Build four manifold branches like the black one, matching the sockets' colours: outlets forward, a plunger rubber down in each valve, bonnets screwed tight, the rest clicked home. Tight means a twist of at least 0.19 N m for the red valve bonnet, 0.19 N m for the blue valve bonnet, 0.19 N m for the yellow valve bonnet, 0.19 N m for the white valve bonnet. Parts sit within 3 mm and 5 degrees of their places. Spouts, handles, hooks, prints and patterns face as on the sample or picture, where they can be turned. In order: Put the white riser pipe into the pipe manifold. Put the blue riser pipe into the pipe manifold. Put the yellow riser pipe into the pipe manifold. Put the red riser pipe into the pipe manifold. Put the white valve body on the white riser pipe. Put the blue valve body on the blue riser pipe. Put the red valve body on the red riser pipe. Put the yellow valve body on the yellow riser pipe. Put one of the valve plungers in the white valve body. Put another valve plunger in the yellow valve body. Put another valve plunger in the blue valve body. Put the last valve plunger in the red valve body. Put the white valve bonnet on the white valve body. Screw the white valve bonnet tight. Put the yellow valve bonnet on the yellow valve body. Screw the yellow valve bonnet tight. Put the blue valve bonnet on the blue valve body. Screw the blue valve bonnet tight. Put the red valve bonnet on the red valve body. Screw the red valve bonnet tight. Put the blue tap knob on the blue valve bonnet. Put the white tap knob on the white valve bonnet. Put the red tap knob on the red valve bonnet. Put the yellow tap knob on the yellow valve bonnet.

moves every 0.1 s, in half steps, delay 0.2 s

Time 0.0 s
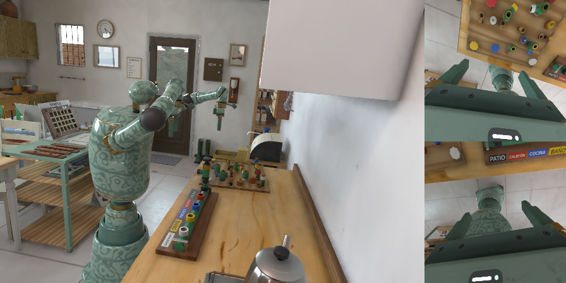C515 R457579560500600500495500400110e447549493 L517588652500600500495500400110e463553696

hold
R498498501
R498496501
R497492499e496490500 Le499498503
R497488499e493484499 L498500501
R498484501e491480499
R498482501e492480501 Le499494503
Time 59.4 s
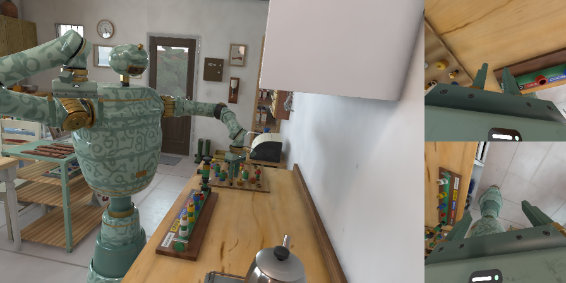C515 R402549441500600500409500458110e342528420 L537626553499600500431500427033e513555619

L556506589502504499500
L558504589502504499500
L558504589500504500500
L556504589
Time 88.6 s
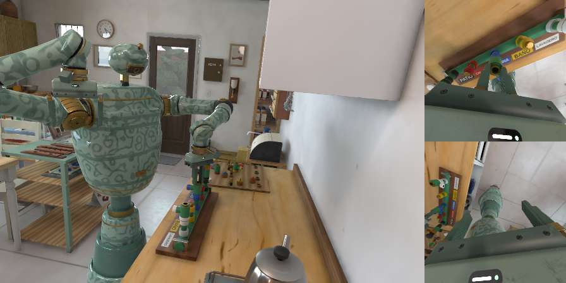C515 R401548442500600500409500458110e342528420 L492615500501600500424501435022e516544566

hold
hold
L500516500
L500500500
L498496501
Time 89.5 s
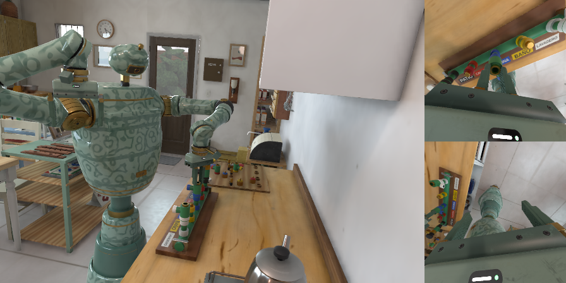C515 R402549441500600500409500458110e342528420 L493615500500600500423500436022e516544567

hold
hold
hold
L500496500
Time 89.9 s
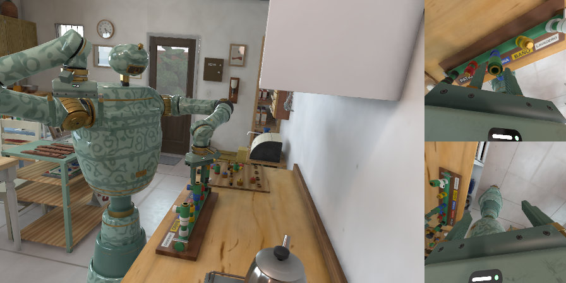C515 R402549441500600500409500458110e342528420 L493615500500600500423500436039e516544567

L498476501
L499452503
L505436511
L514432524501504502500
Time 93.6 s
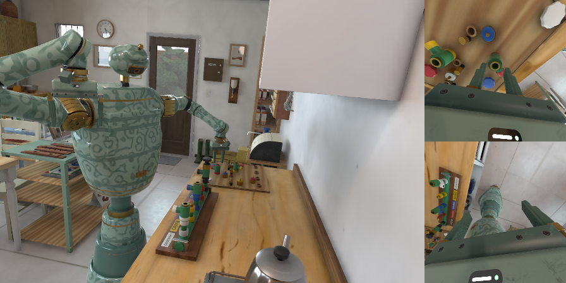C515 R402549441500600500409500458110e342529420 L519636631500600500404500472039e461554664

hold
hold
hold
L500508500
L500516500
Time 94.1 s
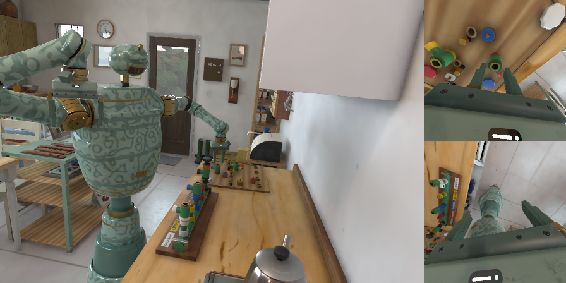C515 R402549441500600500409500458110e342529420 L519637630500600501404500472039e461554664

L500518500
L500516500
L500510500
L500504500
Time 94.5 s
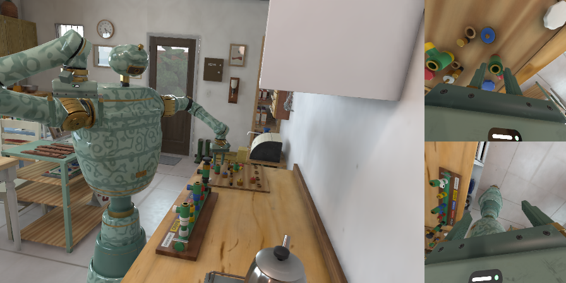C515 R402549441500600500409500458110e342529420 L519640630500600501404500472039e463554664

hold
hold
L500500500500500500461
hold
hold
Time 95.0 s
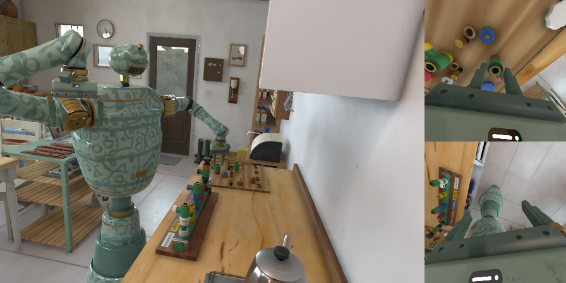C515 R402549441500600500409500458110e342529420 L519641630500600501404500472039e463554664

hold
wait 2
L498474501e487502505
L499450498e480500508
L499438483500498500500
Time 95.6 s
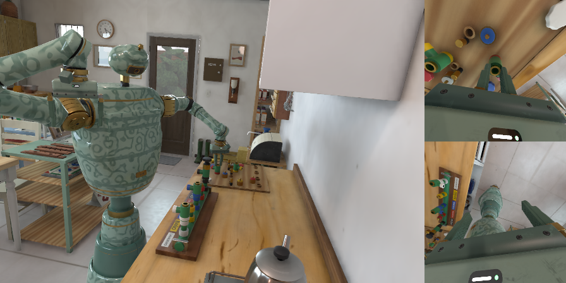C515 R402549441500600500409500458110e342528420 L519640630500600501404500472022e462554664

L500436463500496500500
L501440439500494500500
L501444419500492500500
L500448411500490500500e553496481
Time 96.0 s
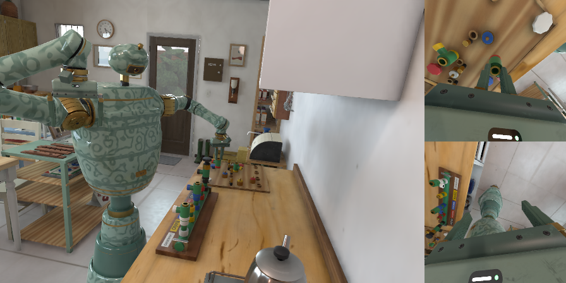C515 R402549441500600500409500458110e342528420 L519627625500600500405501470022e463552664

L498450412500490500500e555500477
L498448412498492501500
L496450411498492501500
L494450412500490500500
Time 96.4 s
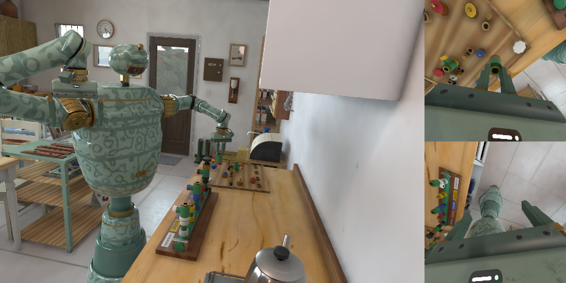C515 R402549441500600500409500458110e342528420 L519615605501600501407501463022e475550659

L492448412500490500500
L489448411498490501500
L488448412498490501500
L486448413500490500500
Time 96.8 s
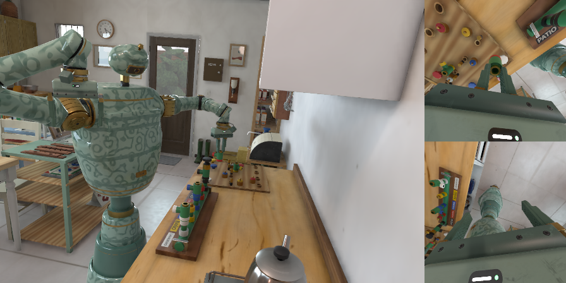C515 R402549441500600500409500458110e342528420 L518604586501600501410501457022e490549650

L481448413500492500500
L478450414498492501500e560476426
Re496498502 L476448415498490501500e552466422
L472448416500490500500
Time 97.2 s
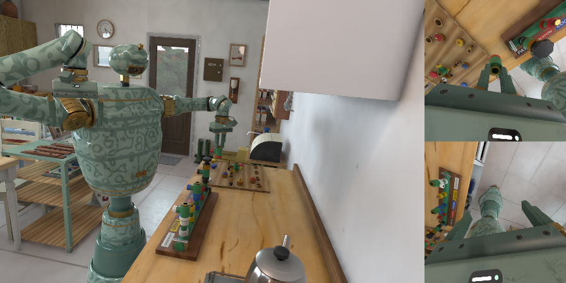C515 R402549441500600500409500458110e342528420 L514593566501600501413501451022e505547634

L467450419500490500500
L463454416498490501500
L461466415498490501500
L461492415498490501500
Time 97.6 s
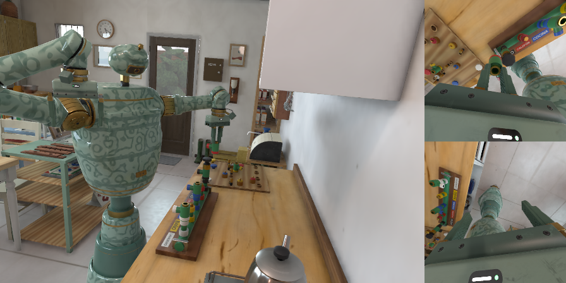C515 R402549441500600500409500458110e342528421 L508581547501600501417501444022e514538615

L462520418498488501500
L469554435498490501500
L478582453498492501500
L487596473498494501500
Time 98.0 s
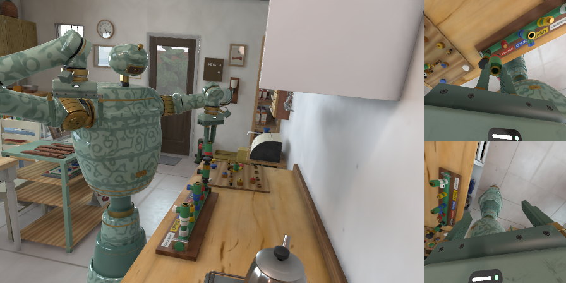C515 R402549441500600500409500458110e342528421 L500582529501600501422501437022e518535596

L492596486498496501500e507568486
L497584493498496501500e504562494
L499562498e501546497
L499534503
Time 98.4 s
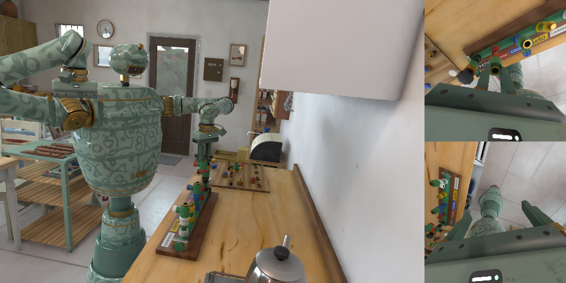C515 R402549441500600500409500458110e342528421 L497602523500600501425500434022e520548591

L501510502
hold
hold
hold
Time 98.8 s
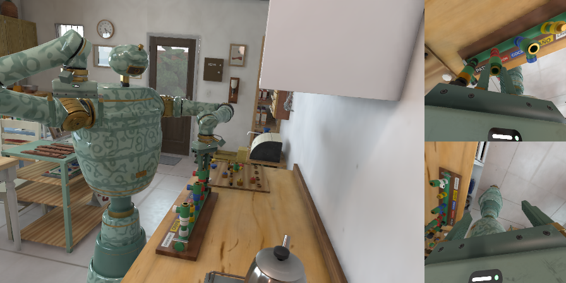C515 R402549441500600500409500458110e342528421 L497608523500600500425500434022e520551591

hold
L499510503
L499520503500502500500
L501520502
L500514500
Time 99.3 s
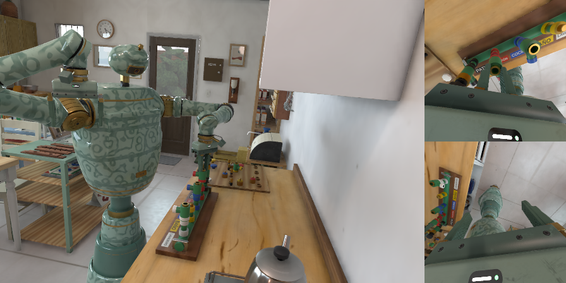C515 R402549441500600500409500458110e342528421 L497610523500600500425500434022e520553591

L500506500
hold
hold
L500514500
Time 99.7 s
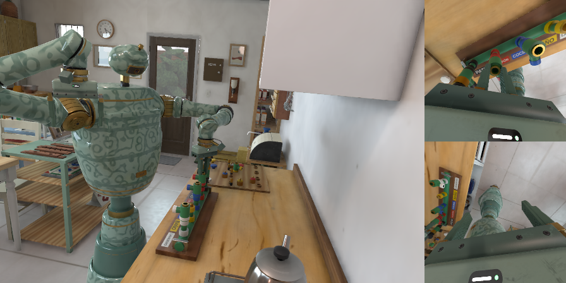C515 R402549441500600500409500458110e342528421 L497613523500600500425500434022e519554591

L500526500
L498530501
L499534503
L499536503
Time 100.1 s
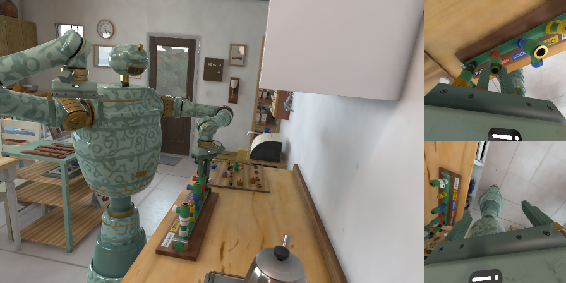C515 R402549441500600500409500458110e342528421 L497615523500600500425500434022e519556591

L501536502
hold
hold
L500516500
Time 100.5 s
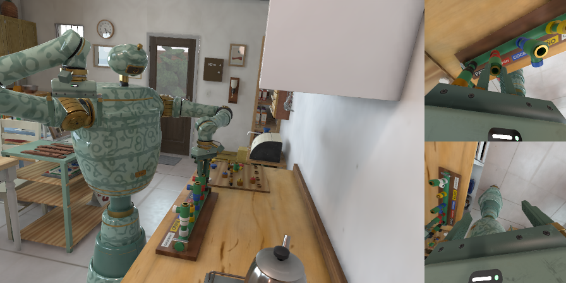C515 R401549442500600500409500458110e342528421 L497615523501600500424500434022e519556592

L500500500
L500496500
hold
hold
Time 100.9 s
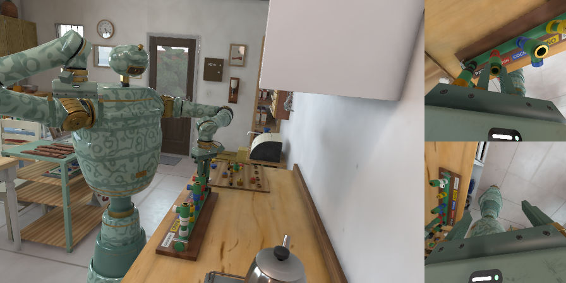C515 R402549441500600500409500458110e342528421 L497615523500600500424500435022e519556591

hold
L500496500500500500518
hold
hold
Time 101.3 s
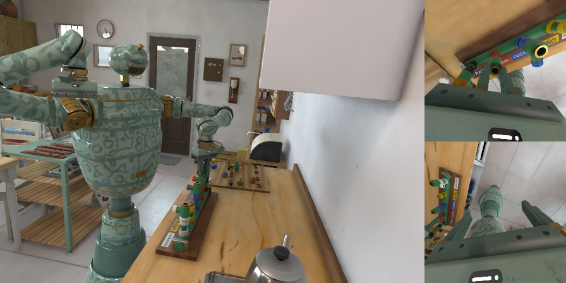C515 R402549441500600500409500458110e342528421 L497615523500600500424500435040e519555591

hold
L500496500
L500476500
L502456506
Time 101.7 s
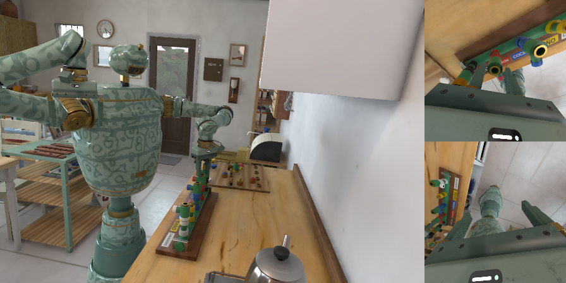C515 R402549441500600500409500458110e342528421 L497614523500600500424500435040e519555591

L517454521500504500500
L538466540502508499500
L557488561500508500500
L568508571500510500500
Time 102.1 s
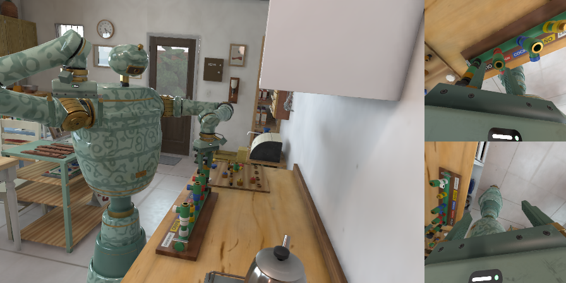C515 R402549441500600500409500458110e342528421 L501606527500600501422500437040e519549597

L572518576502512499500
L571520577502510499500
L569520578500510500500
L568520582500512500500
